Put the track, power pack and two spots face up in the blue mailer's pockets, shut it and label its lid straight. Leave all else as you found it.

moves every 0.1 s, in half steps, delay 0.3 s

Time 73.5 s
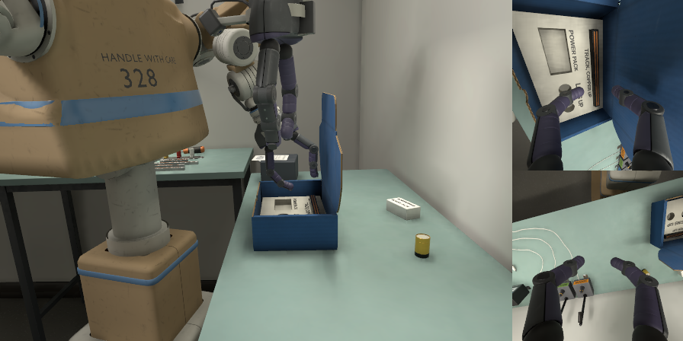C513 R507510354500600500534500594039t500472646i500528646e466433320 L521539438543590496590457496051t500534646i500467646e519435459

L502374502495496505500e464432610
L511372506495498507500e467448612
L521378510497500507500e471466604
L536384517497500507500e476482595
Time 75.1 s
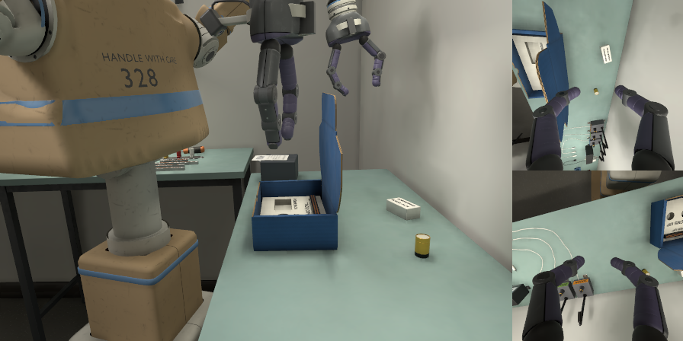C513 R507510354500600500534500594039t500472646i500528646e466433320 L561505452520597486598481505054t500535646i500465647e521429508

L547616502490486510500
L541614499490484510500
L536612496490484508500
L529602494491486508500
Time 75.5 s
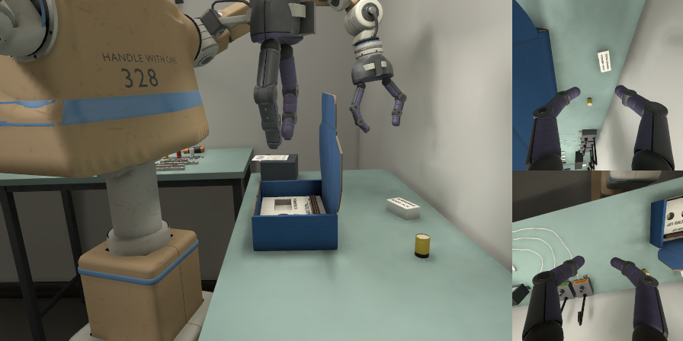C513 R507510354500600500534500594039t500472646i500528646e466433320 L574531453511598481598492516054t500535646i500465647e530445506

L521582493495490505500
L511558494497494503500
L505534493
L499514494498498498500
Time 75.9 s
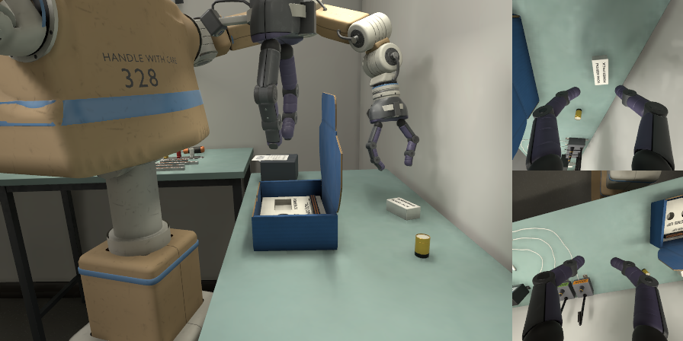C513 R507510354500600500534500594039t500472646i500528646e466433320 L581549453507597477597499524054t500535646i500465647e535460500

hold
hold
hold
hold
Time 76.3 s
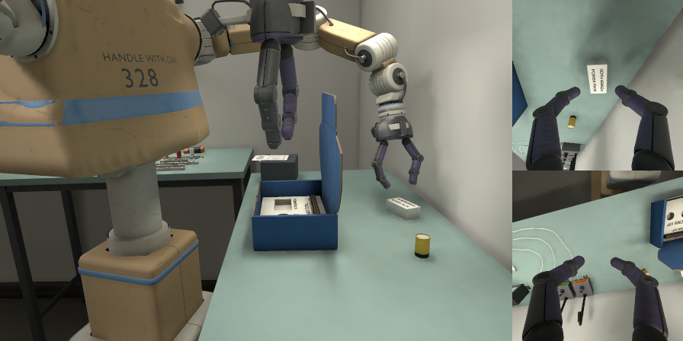C513 R507510354500600500534500594039t500472646i500528646e466433320 L582556452506597475596500526054t500535646i500465647e536463499

hold
L496496499
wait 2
L497504497
L499514494
L498528490
L500536490t500495500i500505500
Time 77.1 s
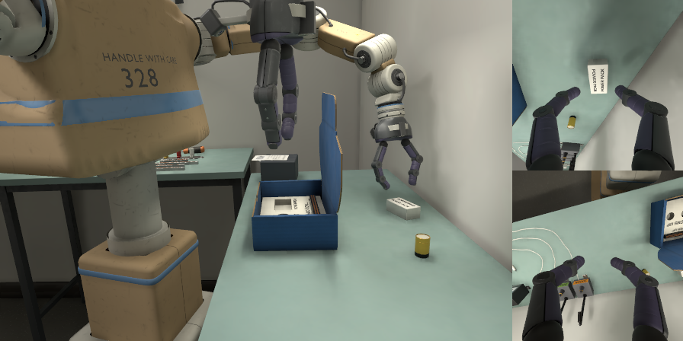C513 R507510354500600500534500594039t500472646i500528646e466433320 L582556452507597475596500527054t500535646i500465647e536464499

L500536490
L498532490t500495500i500505500
L498522492t500495500i500506500
L497512497t500495500i500506500
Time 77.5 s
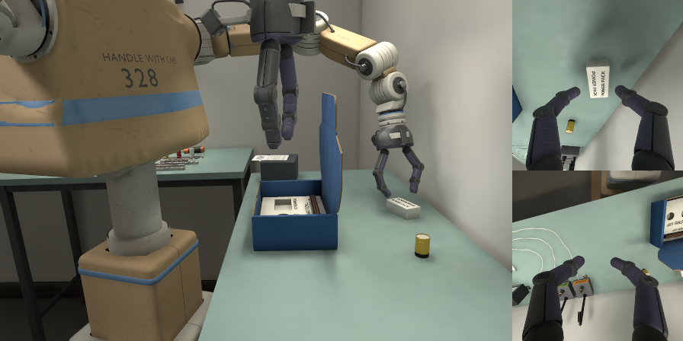C513 R507510354500600500534500594039t500472646i500528646e466433320 L582563450506597475596500526050t500533646i500467647e536469495

L498504498t500495500i500506500
Lt500501500i500506500
Lt500499500i500502499
Lt500493498i500510497
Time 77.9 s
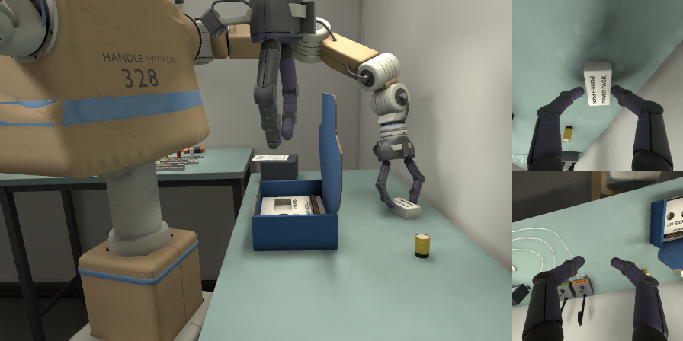C513 R507510354500600500534500594039t500472646i500528646e466433320 L583568448507597475596500526037t500527646i500473647e536472493

Lt500485496i500518494
Lt500482494i500524491
L496494501
L496482501i500525491
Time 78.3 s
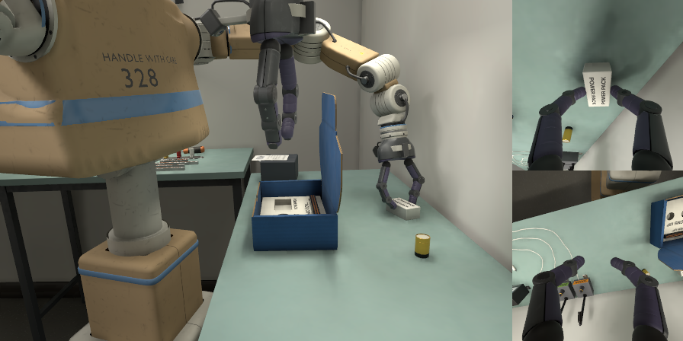C513 R507510354500600500534500594039t500472646i500528646e466433320 L583568448507597475596500526033t500525646i500476646e536472493

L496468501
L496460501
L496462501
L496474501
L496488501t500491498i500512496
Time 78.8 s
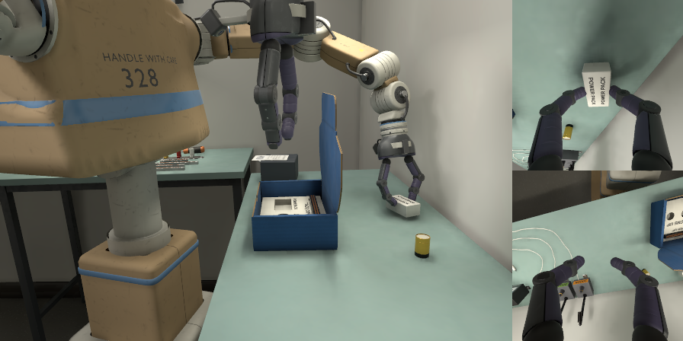C513 R507510354500600500534500594039t500472646i500528646e466433320 L583564448507597475596500527032t500525645i500476646e536469495

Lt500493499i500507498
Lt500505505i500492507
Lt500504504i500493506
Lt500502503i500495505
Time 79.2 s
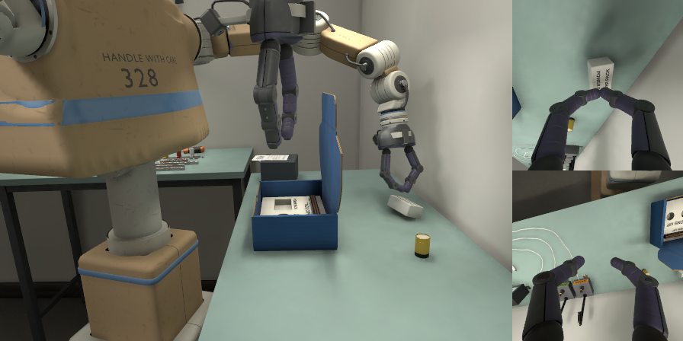C513 R507510354500600500534500594039t500472646i500528646e466433320 L583560448507597475596500527000t500510642i500497640e536467495

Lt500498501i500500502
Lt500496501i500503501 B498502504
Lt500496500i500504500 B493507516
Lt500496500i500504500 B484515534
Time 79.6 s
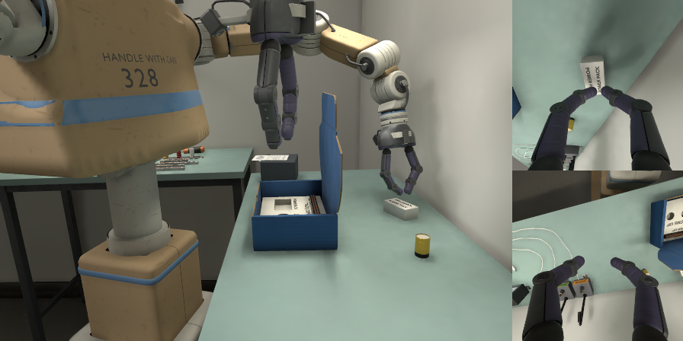C513 R507510354500600500534500594039t500472646i500528646e466433320 L583560448507597475596500526005t500513646i500491646e536467495

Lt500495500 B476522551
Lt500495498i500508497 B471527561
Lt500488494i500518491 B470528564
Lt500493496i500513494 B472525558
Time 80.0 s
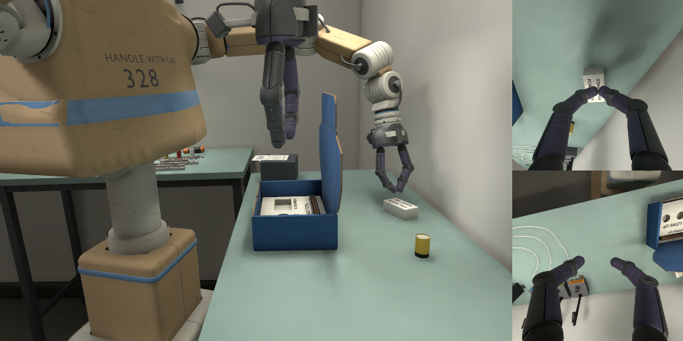C513 R509510366500600501525500597039t500472646i500528646e471433330 L577560467509597476594500534000t500508646i500494647e526466511

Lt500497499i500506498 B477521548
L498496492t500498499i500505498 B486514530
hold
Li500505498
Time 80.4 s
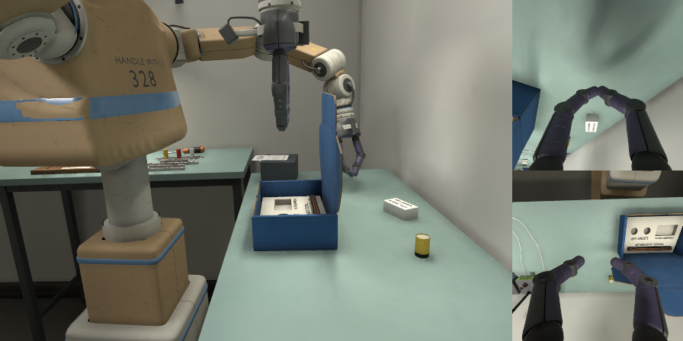C513 R510510392500600500511500599039t500472646i500528646e479433350 L562560501512597477588500548000t500507646i500495647e504467538

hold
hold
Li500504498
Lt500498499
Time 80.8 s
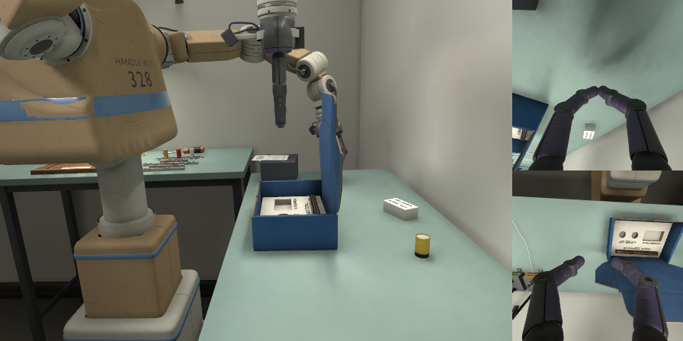C513 R511510397500600500507500600039t500472646i500528646e480433353 L558560508513597478586500551000t500508646i500495647e501467540

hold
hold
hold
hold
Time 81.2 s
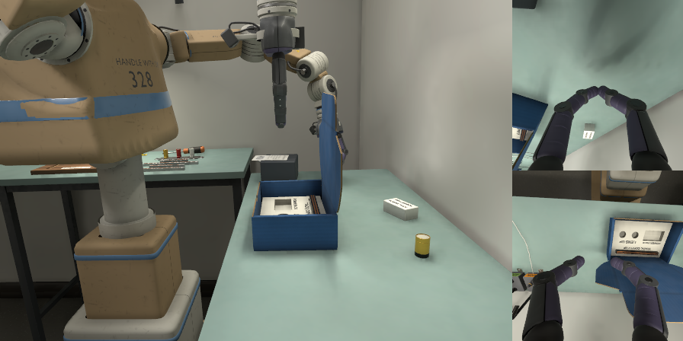C513 R510510397500600500507500600039t500472646i500528646e480433353 L558560508513597478586500551000t500508646i500495647e501467541

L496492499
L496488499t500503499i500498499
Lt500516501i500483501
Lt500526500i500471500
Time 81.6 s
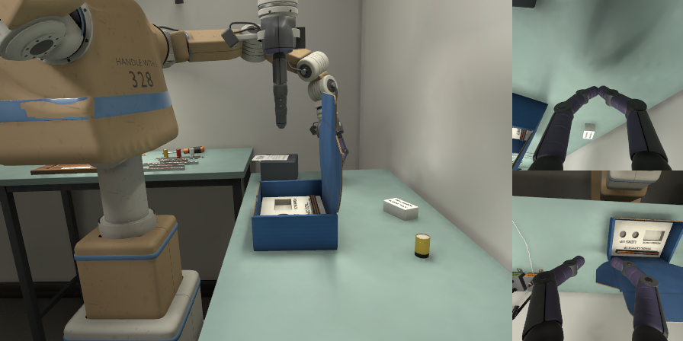C513 R510510397500600500507500600039t500472646i500528646e480433353 L558560508513597478586500551000t500508646i500495647e501467541

Lt500525500i500471500
Lt500515499
Li500491500
Lt500501500 B501499500
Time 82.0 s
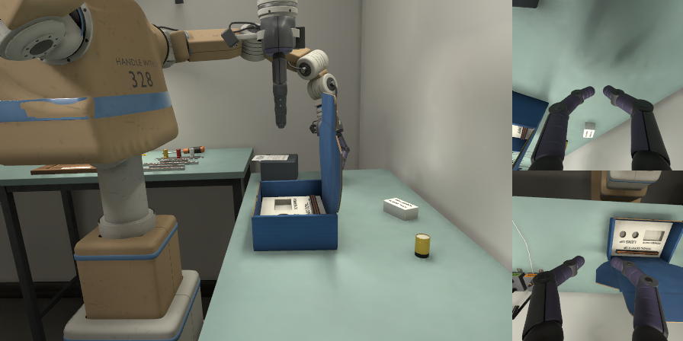C513 R510510397500600500507500600039t500472646i500528646e480433353 L558559508513597478586500551033t500527647i500478647e501466541

B507491499
Lt500499500i500501500 B517480499
L501498494 B526470498
B530466498
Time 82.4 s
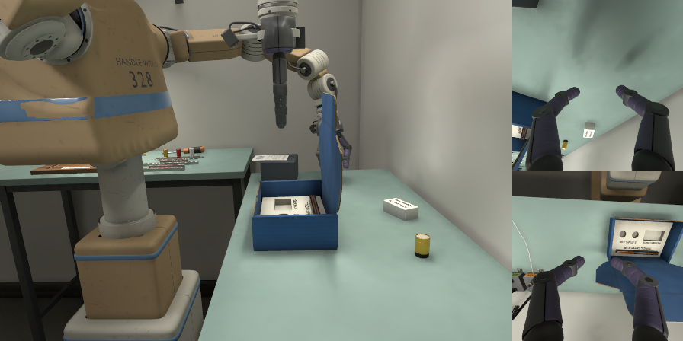C513 R510510397500600500507500600039t500472646i500528646e481433352 L558559508513597478586500551056t500536646i500464647e502466540

B528466497
B522473498
B512485499
hold
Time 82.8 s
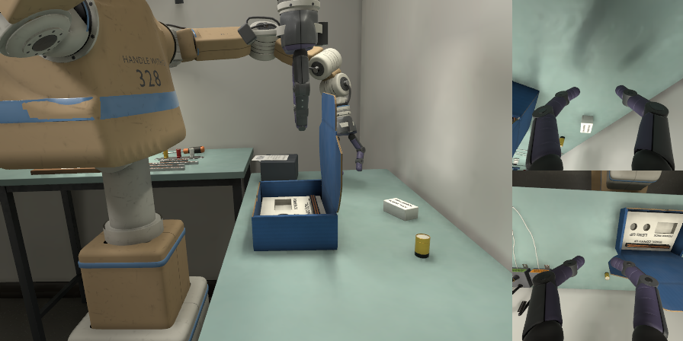C513 R522510381499600500508500600039t500472646i500528646e490433338 L570559491513597478586500551055t500536646i500465647e512466525

hold
hold
hold
hold
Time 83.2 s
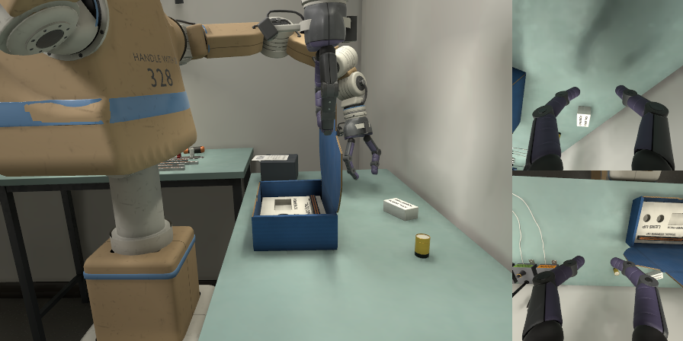C513 R523510377500600500508500600039t500472646i500528646e493433334 L572559488513597478586500551055t500536646i500465647e515466522

hold
hold
hold
hold
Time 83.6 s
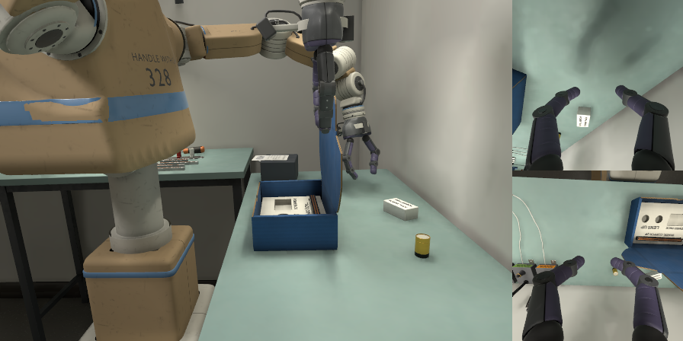C513 R523510377500600500508500600039t500472646i500528646e493433334 L572559488513597478586500550055t500536646i500465647e515466521

hold
R506502499502494498500 L499492488498502498500
R516508499505488495500e500500498 L501486475495504497500
R531518501508478490500e501506494 L504480454491508496500
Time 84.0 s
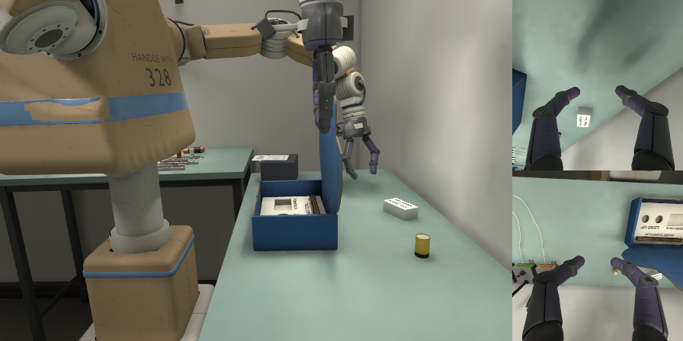C513 R523510378500600500508500600039t500472646i500528646e493433334 L572559488513597478586500551055t500536646i500465647e515466521

R546528502511468483500e508520488 L507476437486512493500
R558542504512460479500 L511478418482516492500
R567554506511456477500 L514482405477518491500
R568564510511456477500 L514494405479516490500
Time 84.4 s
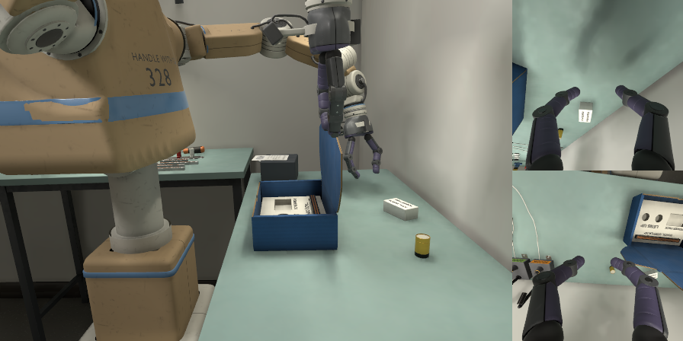C513 R528513378504600504497496600040t500472646i500528646e493435332 L573557481514595473588500547055t500536646i500465647e516466520

R570574511511454475500 L514502413482514492500
R571582515513452473500 L508512433487510495500
R567586518511454473500 L504512454491506496500
R567590526511452473500 L502510473
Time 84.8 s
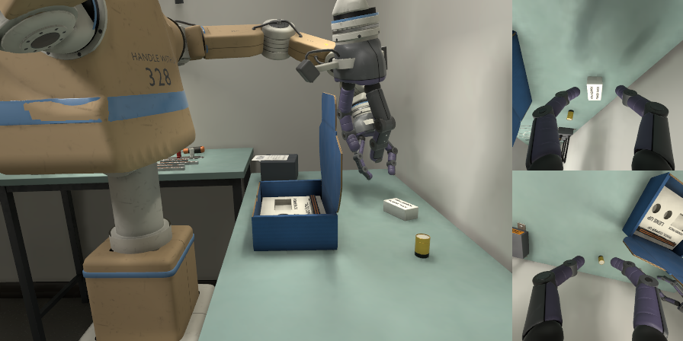C513 R543525380516598515465491593040t500472646i500528646e497445330 L577555462516590458593500536055t500536646i500465647e518470513

R562584532511454473500 L500506490
R554578533509458476500
R546566531508464478500
R533546528507472484500
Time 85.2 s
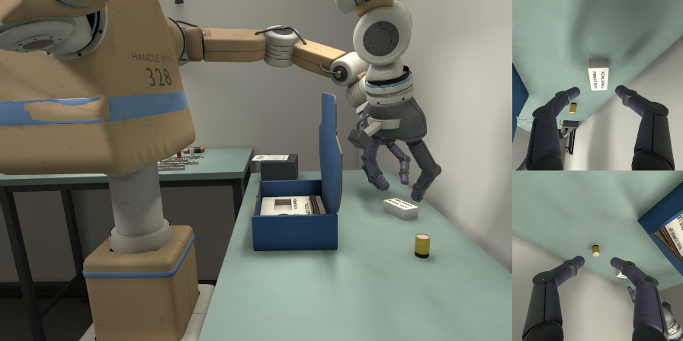C513 R558543385525592529435493576040t500472646i500528646e502459331 L579557454516587453595500532055t500536646i500465647e518473508

R521530520506482489500
R506512511503490493500
hold
hold
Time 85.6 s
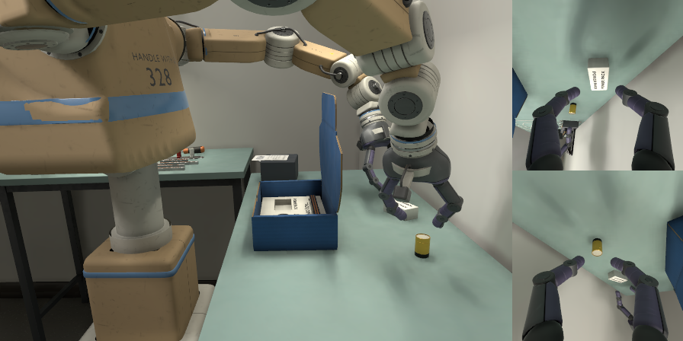C513 R566555391527588540419499559040t500472646i500528646e504469335 L579558454516587453595500533055t500536646i500465647e518473508

hold
R498498500
hold
L496498501
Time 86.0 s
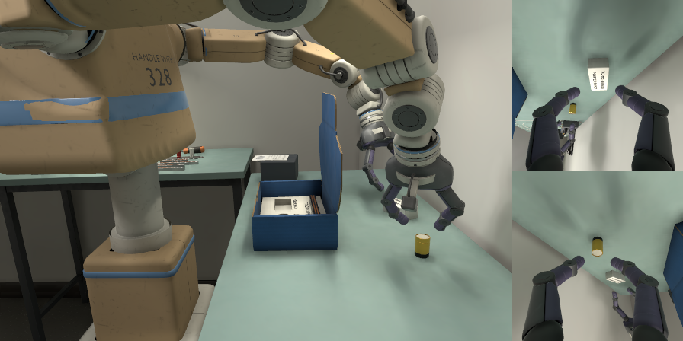C513 R567556392528587541417500556040t500472646i500528646e504470335 L579558454516587453595500533055t500536646i500465647e518473508

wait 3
L497506497
L498516492
L499528488
L502534483498502498500t500495500i500505500
L504534481
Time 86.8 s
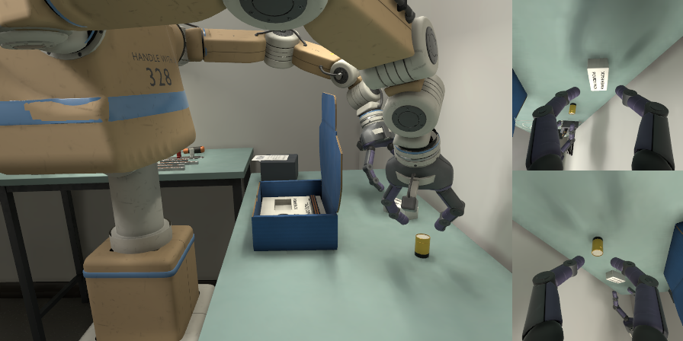C513 R567556392528587541417500556040t500472646i500528646e504470336 L579559453516587453595500533055t500536646i500465647e518475507

L502530483500500498500i500505500
L501520487t500495500i500505500
L498512492i500506500
L495502497t500495500i500506500
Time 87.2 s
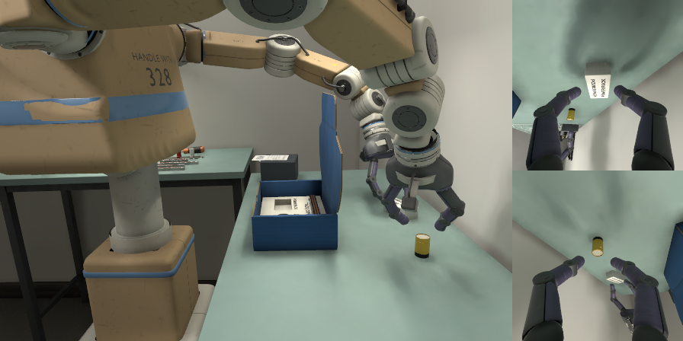C513 R567556392528587541417500556040t500472646i500528646e504470336 L581567449516586452595500532046t500531646i500469647e518482500

Lt500496500i500506500
Lt500496500i500506500
Lt500498500i500505499
Lt500492497i500514495
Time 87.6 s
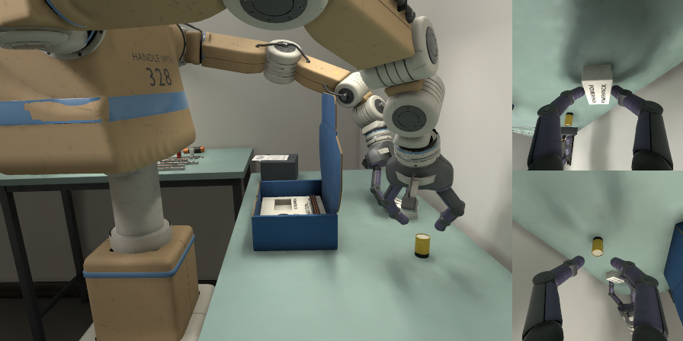C513 R567556392528587541417500556040t500472646i500528646e504470336 L581569448516586452595500532037t500527646i500474647e518484498

Lt500485495i500523491
Lt500483494i500524490
Li500524491
hold
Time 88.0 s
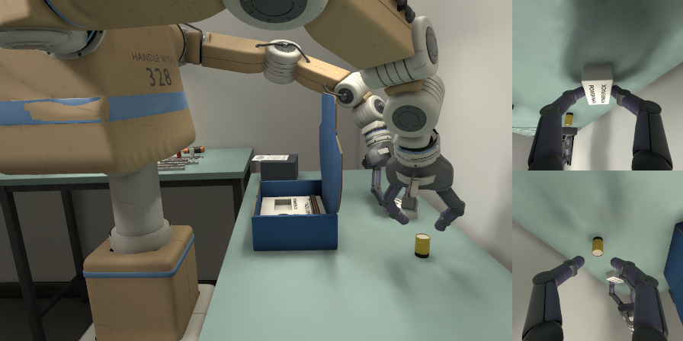C513 R567556392528587541417500556040t500472646i500528646e504470336 L581569448516586452595500532033t500526646i500476646e518484498

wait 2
L494488501
L493478504
L490464512
L487454525500502500500
L482448547500506500500
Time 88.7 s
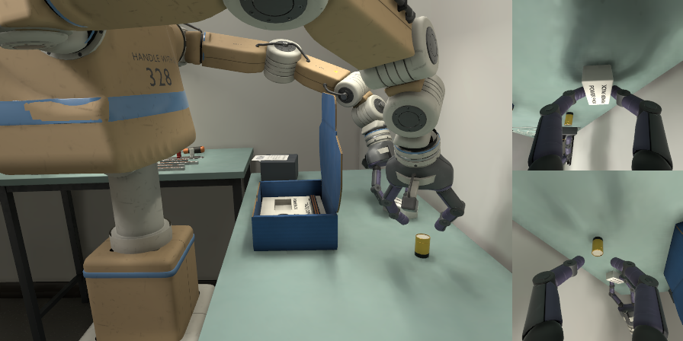C513 R567556392528587541417500556040t500472646i500528646e504470336 L581567448516586452595500532032t500526646i500477646e518482499

L474446571502510500500
L465448592502512502500
L457446603503514503500
L449446603501514504500
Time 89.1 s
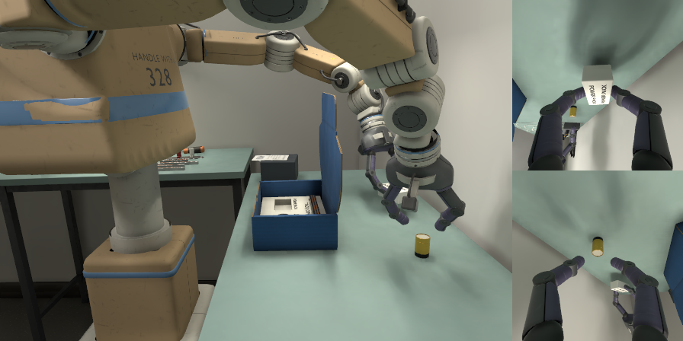C513 R567556392528587541417500556040t500472646i500528646e504470336 L577557459515587453596499528032t500526646i500477646e518474511

L443444598501514504500e465450575
L434442594501514504500e458448570
Re502498508 L429440587499514506500e454458569
L420442575499514506500e450474564
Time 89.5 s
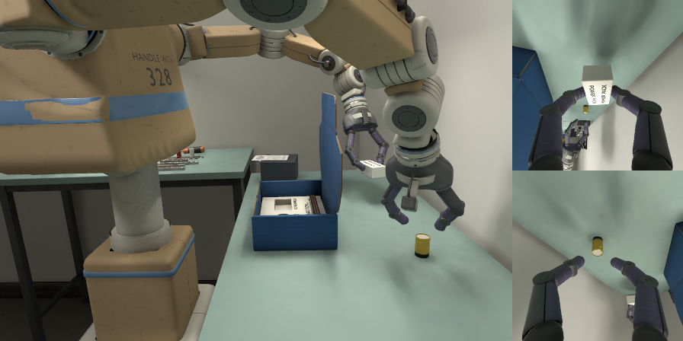C513 R567556392528587541417500556040t500472646i500528646e504470336 L568548478510587452598500520032t500526646i500477646e511463530

L414442564499514506500e447474558
L401446544500514508500
L394454521498514509500
L391470489497514507500e452504543
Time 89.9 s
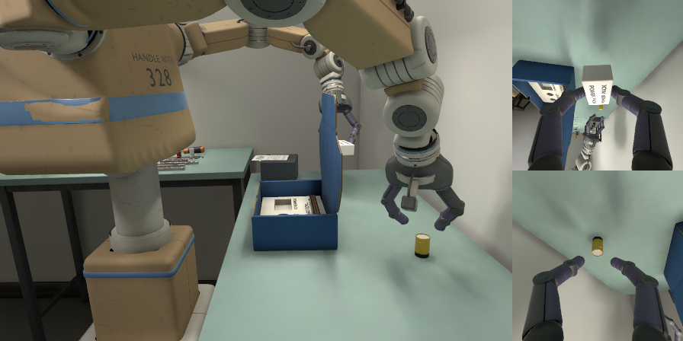C513 R567556392528587541417500556040t500472646i500528646e504469336 L551535495502587451599503510032t500526646i500477646e499456546

L396488463497512505500e466514530
L407508438498512502500e487518515
L419524419498510500500e509516496
L435540406498508498500
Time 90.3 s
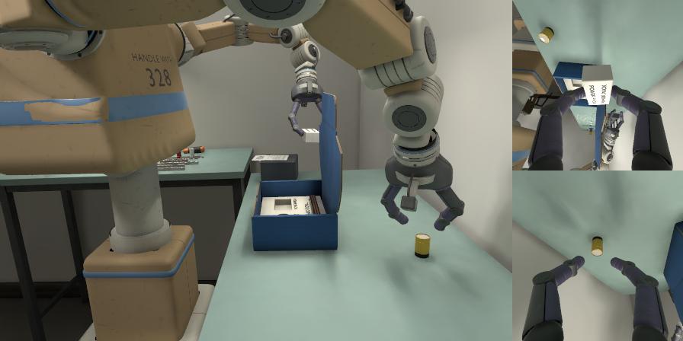C513 R567556392528587541417500556040t500472646i500528646e504469336 L529531492495586450600506501032t500526646i500477646e487456556

L447550399497506497500
L460558398499506496500
L468562400499504494500
L477562411499504494500
